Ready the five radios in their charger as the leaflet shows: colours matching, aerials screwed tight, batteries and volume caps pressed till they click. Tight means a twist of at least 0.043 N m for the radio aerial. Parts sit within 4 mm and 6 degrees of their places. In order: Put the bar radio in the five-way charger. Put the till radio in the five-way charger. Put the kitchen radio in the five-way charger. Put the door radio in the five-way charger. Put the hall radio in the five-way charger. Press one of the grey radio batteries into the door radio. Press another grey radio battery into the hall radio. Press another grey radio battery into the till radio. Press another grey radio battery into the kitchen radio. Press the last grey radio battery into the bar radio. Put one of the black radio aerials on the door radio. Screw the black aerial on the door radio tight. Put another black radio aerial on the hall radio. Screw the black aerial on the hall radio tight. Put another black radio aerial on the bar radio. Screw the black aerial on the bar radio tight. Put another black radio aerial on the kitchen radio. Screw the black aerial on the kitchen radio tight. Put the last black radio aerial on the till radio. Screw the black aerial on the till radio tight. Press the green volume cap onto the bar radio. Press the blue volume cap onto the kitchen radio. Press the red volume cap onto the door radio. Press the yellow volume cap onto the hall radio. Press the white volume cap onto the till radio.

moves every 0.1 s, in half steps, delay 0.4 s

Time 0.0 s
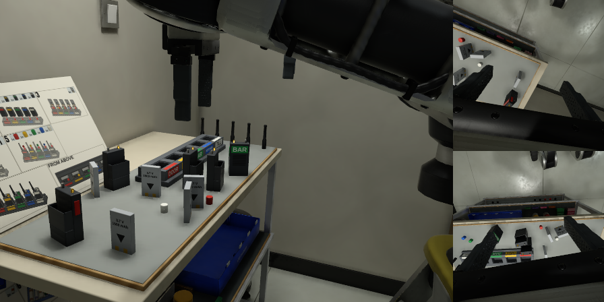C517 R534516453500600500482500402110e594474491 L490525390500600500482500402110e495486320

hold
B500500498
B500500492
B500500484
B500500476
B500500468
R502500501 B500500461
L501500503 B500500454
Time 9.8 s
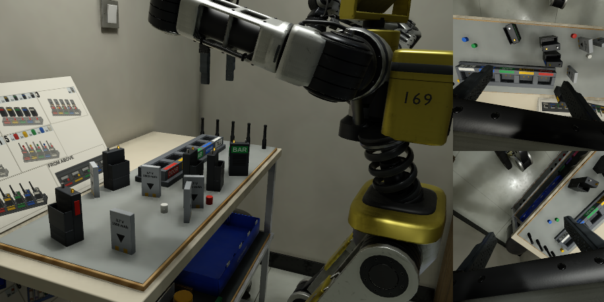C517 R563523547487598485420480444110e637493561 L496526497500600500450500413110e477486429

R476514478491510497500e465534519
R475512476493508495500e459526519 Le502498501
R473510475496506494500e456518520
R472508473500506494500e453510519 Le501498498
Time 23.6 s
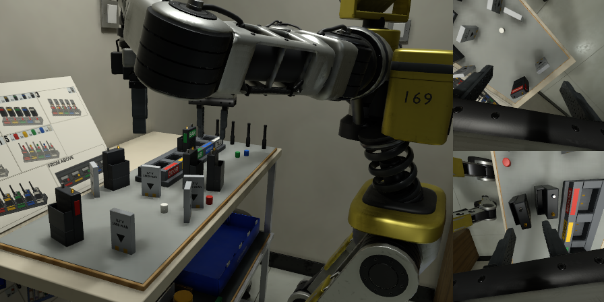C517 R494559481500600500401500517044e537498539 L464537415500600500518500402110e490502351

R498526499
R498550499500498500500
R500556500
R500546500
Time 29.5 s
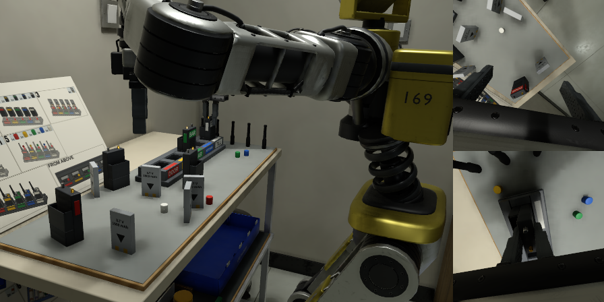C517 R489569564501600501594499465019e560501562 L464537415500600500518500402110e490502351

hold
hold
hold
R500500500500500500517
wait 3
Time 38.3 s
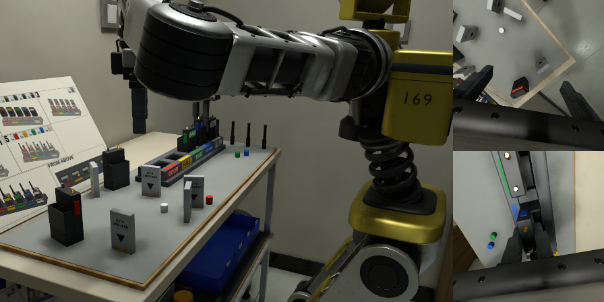C517 R482565546500600500406500535019e553504558 L464537415500600500518500402110e490503351

R500510500
R500510500
R500506500
hold
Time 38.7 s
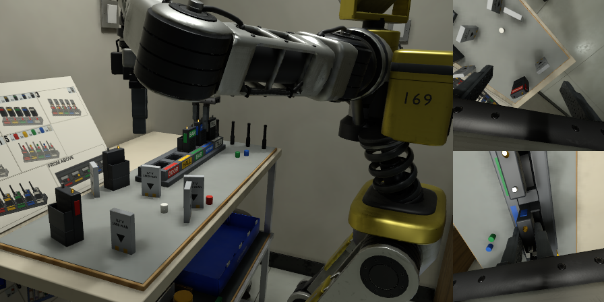C517 R482568546500600500406500535019e553505558 L464537415500600500518500402110e490503351

hold
R500504500500500500517
hold
hold
hold
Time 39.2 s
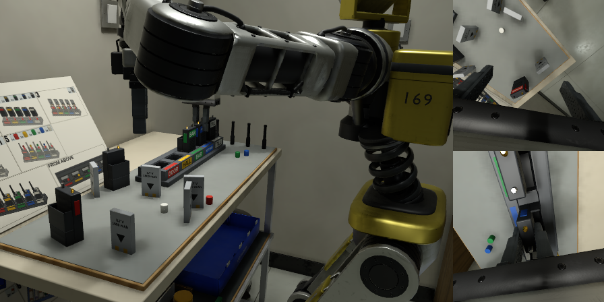C517 R482569546500600500406500535019e553506558 L464537415500600500518500402110e490503351

hold
hold
hold
R500472500 L488510498500474500460
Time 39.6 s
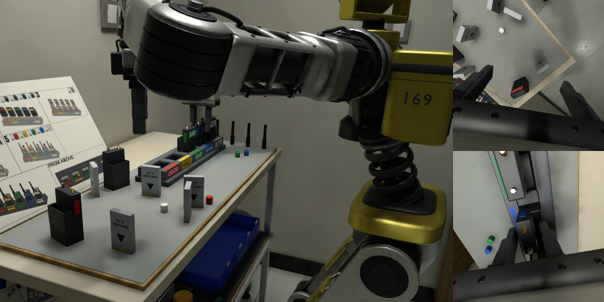C517 R482570546500600500406500535036e553506558 L464537415500600500518500402110e490503351

R502444501 L472518496500442500460
R512436502 L460526494500416500460
R528446506 L452532493500402500474
R555456514498502499500e548472531 L448536491500394500500
R580464519498504499500e574476542 L446536491500390500500
R600468524500504500500e594480545 L446534491499388502500
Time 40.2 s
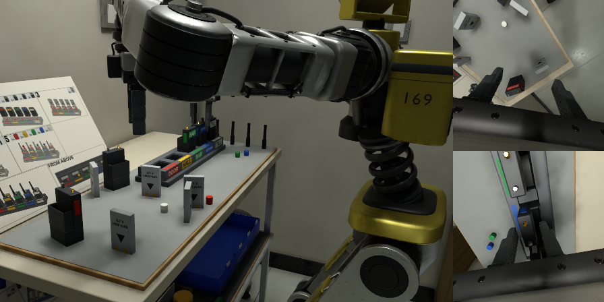C517 R483564546500600500406500535036e553503558 L462539415500600500538500407070e490503351

R607466527 L447534493499388502500
R610466526501504498500 L445534493499388502500e488500515
R611466524499504497500 L446534491500390500500
R610466526498504499500 L452532491500400500500
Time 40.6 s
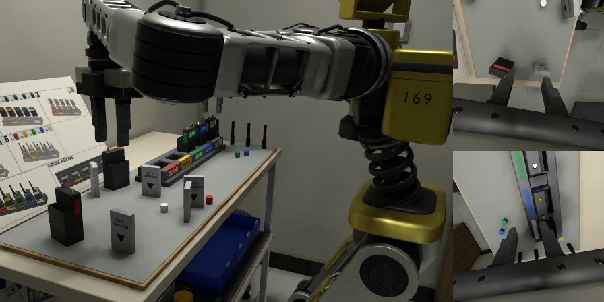C517 R494554548500600500407500536036e564497564 L450546413501600500592499460044e488504353

R610466526 L460532494499414502500
R606466524501502498500 L470534495499438502500
R601468522501504498500 L480536497499460502500
R580474519 L490522498501480503500
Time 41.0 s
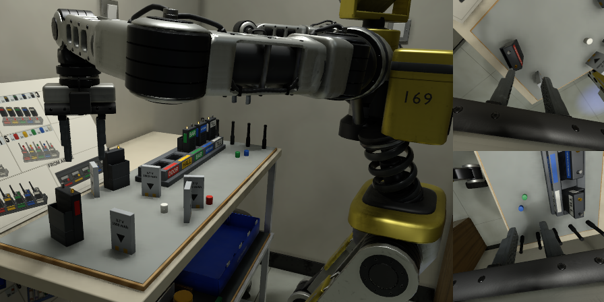C517 R517547554500600500408500538036e587495571 L439553411501600500591499541044e485505356

R558482515
R531490507 L500500500500500500500
hold
hold
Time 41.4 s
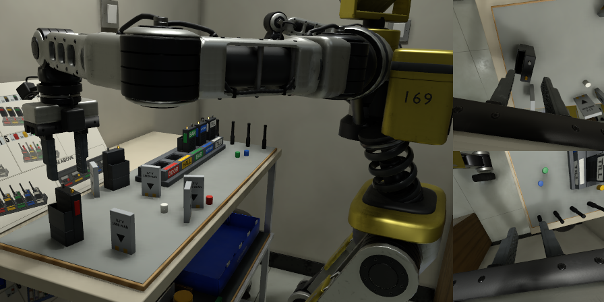C517 R539539559499600500409499541036e609498572 L432561410501600500561500579044e483507359

hold
L500526500500502500500
L500550500500504500500
L501556498
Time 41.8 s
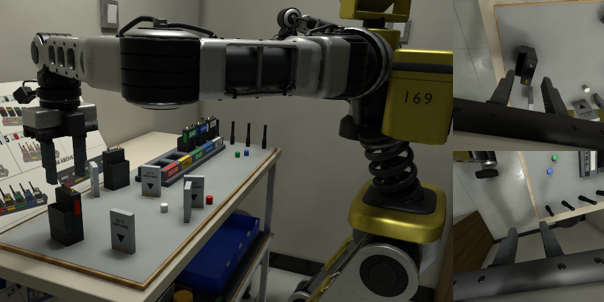C517 R547537560500600500409500541036e617499571 L432562410500600500559500581044e483507359

L501544498
L502526501
hold
L500500500
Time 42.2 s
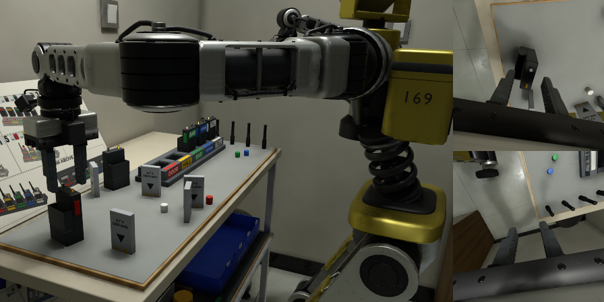C517 R547537560500600500409500541036e617499571 L432567410500600500560500580044e483509359

L500500500500500500460
L500500500500500500460
L500500500500500500471
hold
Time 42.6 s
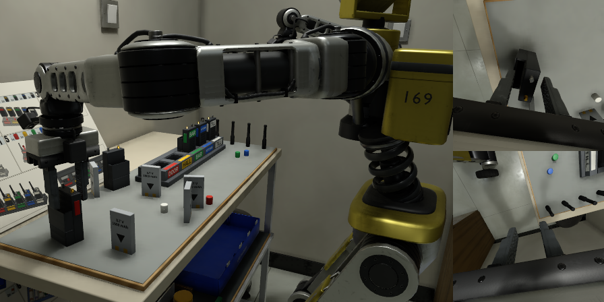C517 R547537560500600500409500541036e616499571 L432573410500600500561500580044e483511360

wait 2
L506482519500508500500
L515466542500518500500
L525458567500530500500e483484524
L532458582500538500500
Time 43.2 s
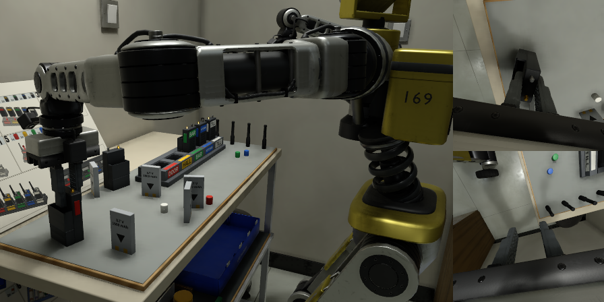C517 R547537560500600500409500541036e616499571 L432573410500600500561500580020e483511360

L534458593500544500500
L535458596500544500500
L534458598500544500500
L535458596500544500500
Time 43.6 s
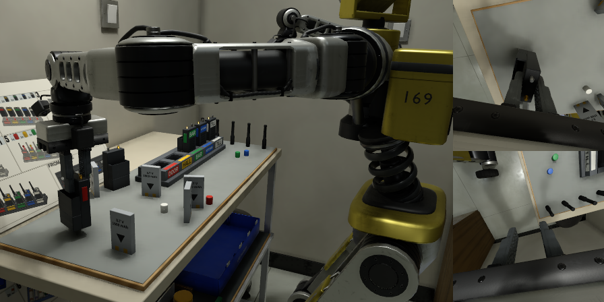C517 R547537560500600500409500541036e616499571 L435568418500600500570500571020e481509362

L535460596500544500500
L534462598501546498500e481476576
Re504498500 L535474600501546498500
L537486603502546501500
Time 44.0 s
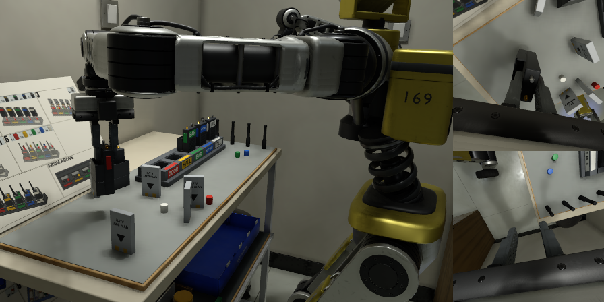C517 R547537560500600500409500541036e616499571 L442559438500600500589500545020e475506374

L539502604502548501500
L538514599500546500500
L534520592500542500500
R502500501 L529524579502536501500
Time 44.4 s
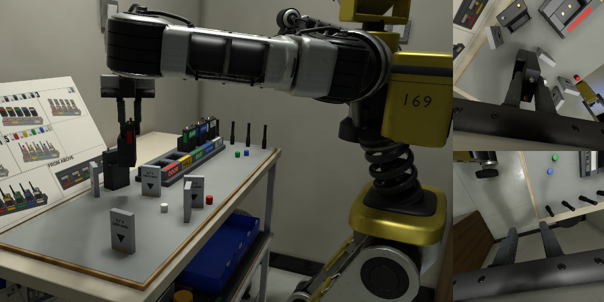C517 R547537560500600500409500541036e617499571 L451551462501600499600499508020e470501396

L520530556502526501500
R500500500 L513532535500516500500
L505520515
hold
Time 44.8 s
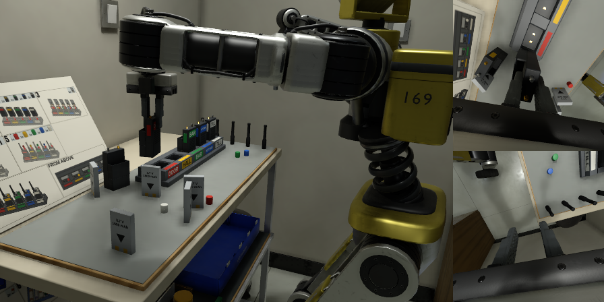C517 R547537560500600500409500541036e617499571 L458553481501600499598499478020e470502410

L500500500
hold
hold
L501504498
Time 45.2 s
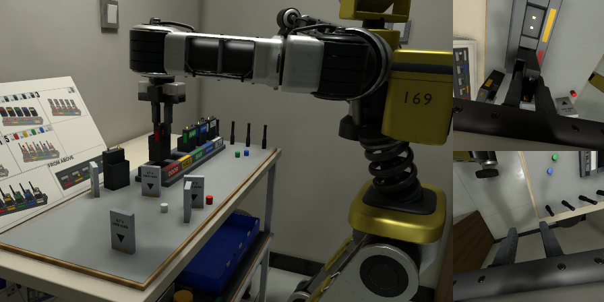C517 R547537560500600500409500541036e617499571 L461559489500600499594499465020e471505418

L501508498
L501512498
L500510500
L500510500
L500510500
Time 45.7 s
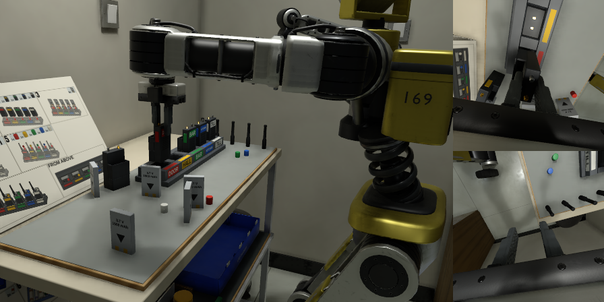C517 R547537560500600500409500541036e617499571 L461560489500600499594499465020e471506418

L500512500
L500512500
L500512500
L500510500
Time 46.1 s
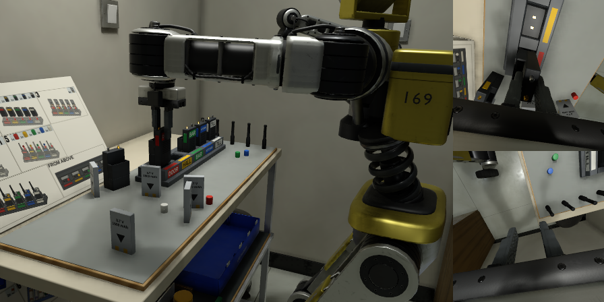C517 R547537560500600500409500541036e617499571 L461562489500600499594499465020e471506418

L500510500
L500510500
L500512500
L500512500
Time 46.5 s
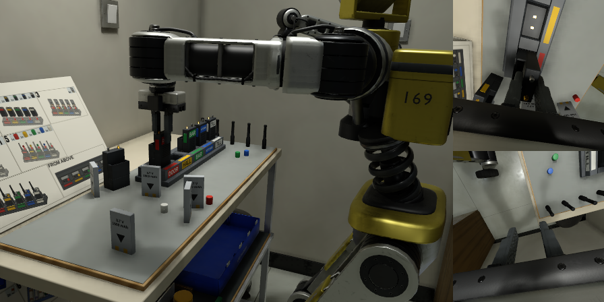C517 R547537560500600500409500541036e617499571 L461565489500600499594499465020e471508418

L500510500
L500510500
L500510500
hold
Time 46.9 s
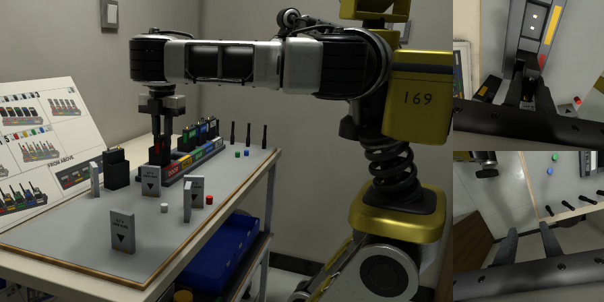C517 R547537560500600500409500541036e617499571 L461567489500600499594499465020e471509418

hold
L500500500
hold
hold
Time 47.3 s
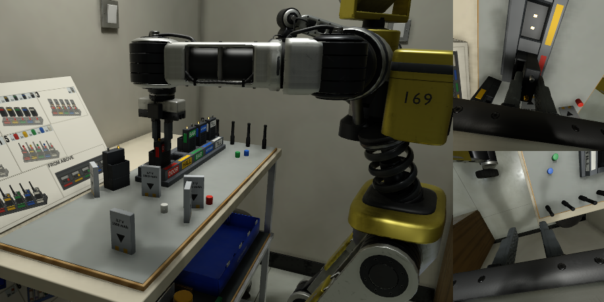C517 R547537560500600500409500541036e617499571 L461569489500600499594499465020e471510418

hold
hold
L500500500500500500516
hold
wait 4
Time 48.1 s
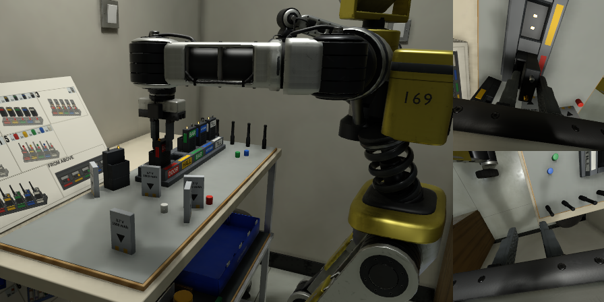C517 R547537560500600500409500541036e617499571 L461569489500600499594500465036e471510418

L498474499500494500508
L494448498500484500500
L488444493500464500500
L480456491500444500500
L473474488500420500500
L468488484500400500500
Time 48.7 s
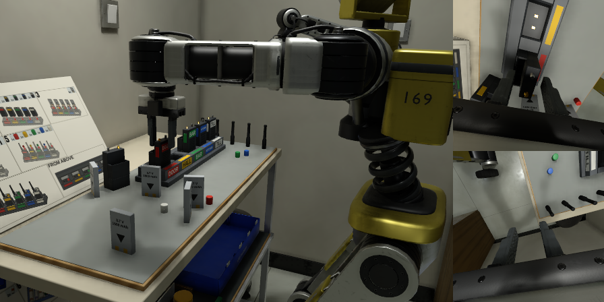C517 R547537560500600500409500541036e617499571 L461566489500600500595500469044e471509418

L463498480500390500500
L462500482500388500500
L462500482500388500500
L462502482500386500500
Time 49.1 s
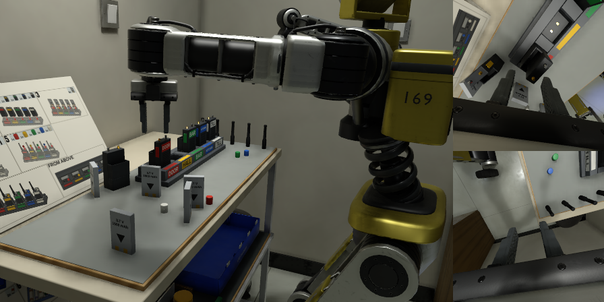C517 R547537560500600500409500541036e617499571 L456558487500600500599500516044e470505416

L462502482500386500500
L462502482500386500500
L462502482499386502500
L462502482497388501500
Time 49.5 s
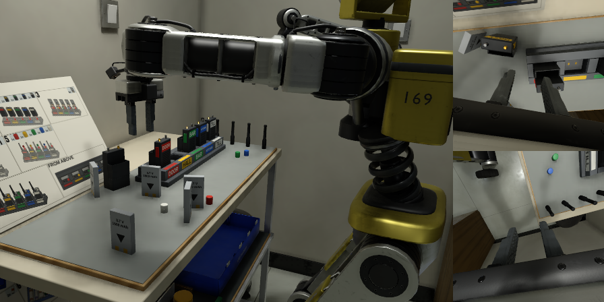C517 R547537560500600500409500541036e617499571 L448557483501600500554499584044e470505414

L466502483500396500500
L469506484500406500500
L477516487500428500500
L485522494500454500500
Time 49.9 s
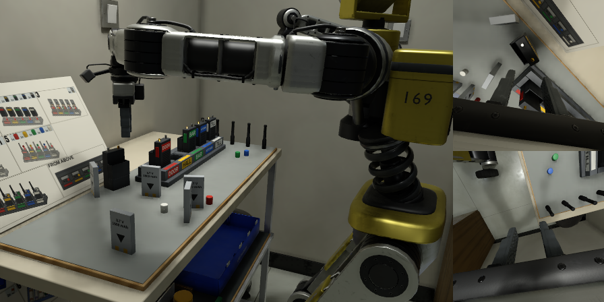C517 R547537560500600500409500541036e617499571 L440558479500600500472500596044e470505413

L491516497500476500500
hold
hold
hold
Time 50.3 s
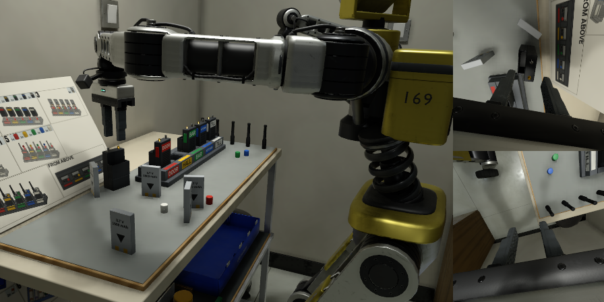C517 R547537560500600500409500541036e617499571 L434561476500600500420500560044e470506413

L502526501
L502552501
L502558501500498500500
L500544500
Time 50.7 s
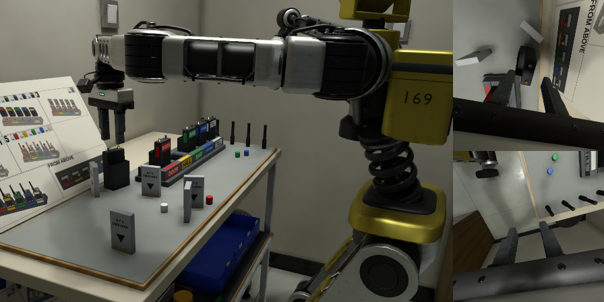C517 R547537560500600500409500541036e617499571 L433562476500600500418500557044e470507413

L500526500
hold
hold
L500498500500500500460
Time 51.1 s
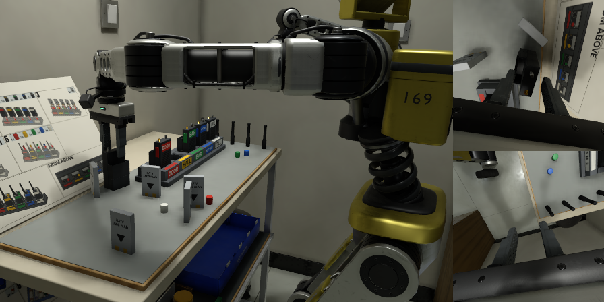C517 R547537560500600500409500541036e617499571 L434571476500600500417500556044e470511414

L500498500500500500460
L500500500500500500468
hold
hold
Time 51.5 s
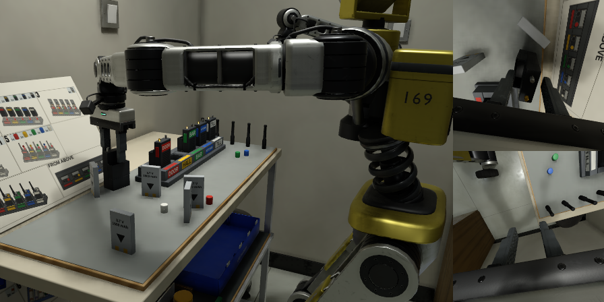C517 R547537560500600500409500541036e617499571 L434573476500600500417500556044e470512414

hold
L502474511500518500500
L506448524500536500500
L511432540500558500500
L516432549500576500500
L520446554500590500500
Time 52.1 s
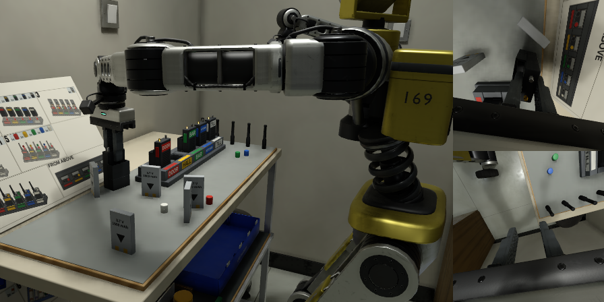C517 R547537560500600500409500541036e617499571 L434573476500600500418500557019e470512414

L524462556499600502500
L531470556499606502500
L536472552500608500500
L540472547500610500500
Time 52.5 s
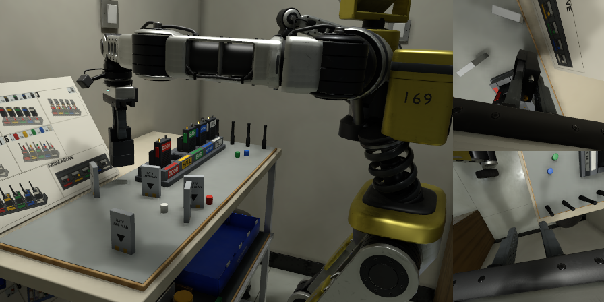C517 R547537560500600500409500541036e617499571 L436559485500600500454500589019e471506421

L544474544500610500500
L549480540500610500500
L553486535500608500500
L558492528500608500500
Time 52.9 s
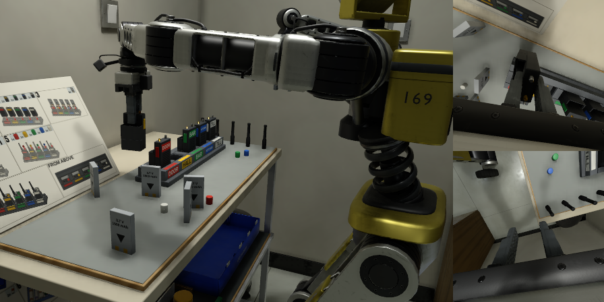C517 R547537560500600500409500541036e617499571 L443553496500600499530501595019e475503431

L562502523501606498500
L560518518501598498500
L553534513500586500500
L540544508500562500500
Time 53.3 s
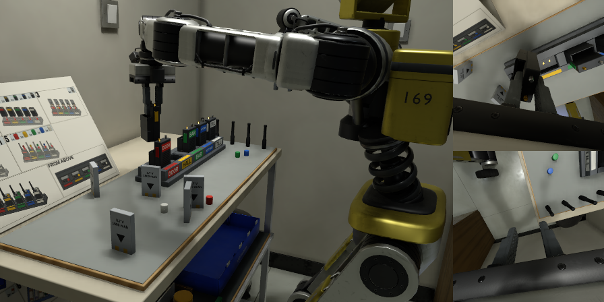C517 R547537560500600500409500541036e617499571 L454549504499600500590501543019e477501436

L524546505500538500500
L510530502
L504510500500504500500
hold
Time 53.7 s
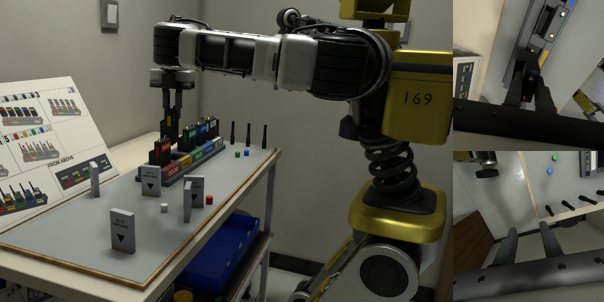C517 R547537560500600500409500541036e617499571 L466554508499600500597501476019e477503436

hold
hold
L498504499
L498508499
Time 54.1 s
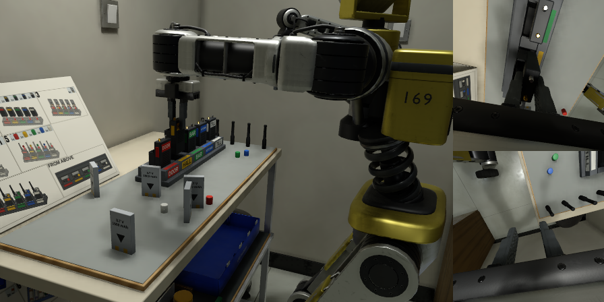C517 R547537560500600500409500541036e617499571 L469559508499600500594501465019e477506436

L498512499
L500512500
L500512500
L500510500
L500510500
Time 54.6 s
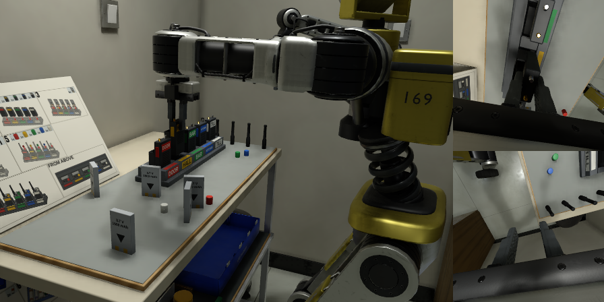C517 R547537560500600500409500541036e617499571 L468560508499600500594501465019e477506436

L500510500
L500512500
L500512500
L500510500
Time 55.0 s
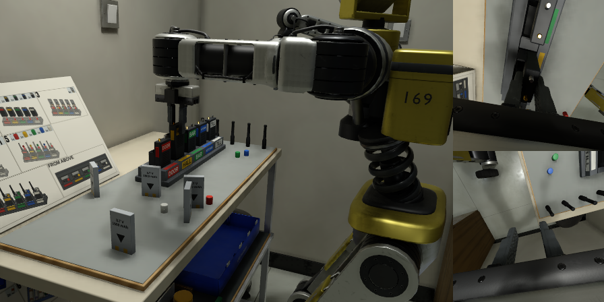C517 R547537560500600500409500541036e617499571 L468563508499600500594501466019e477508436

L500510500
L500512500
L502512501
L502510501
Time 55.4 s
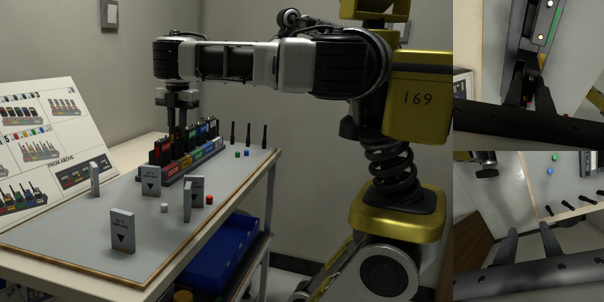C517 R547537560500600500409500541036e617499571 L468565508499600500594501465019e477509436

L500510500
L500510500
hold
hold
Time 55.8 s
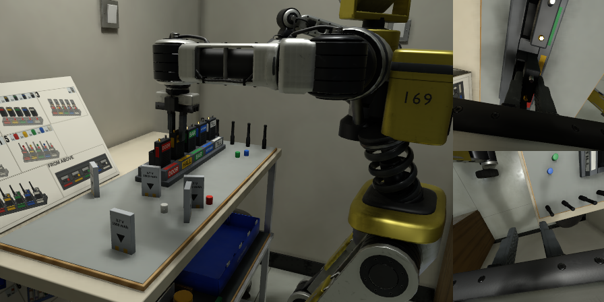C517 R547537560500600500409500541036e617499571 L468568508499600500594501466019e477510436

L500502500500500500517
hold
hold
hold
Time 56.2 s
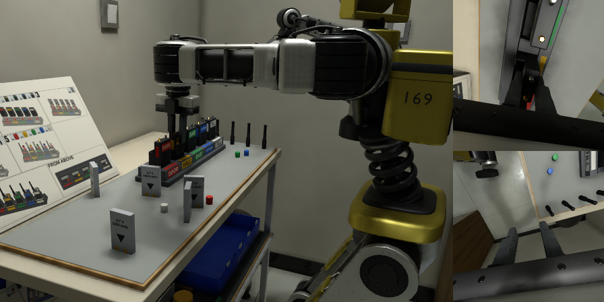C517 R547537560500600500409500541036e617499571 L468569508499600500594501465019e477511436

hold
L500500500
hold
hold
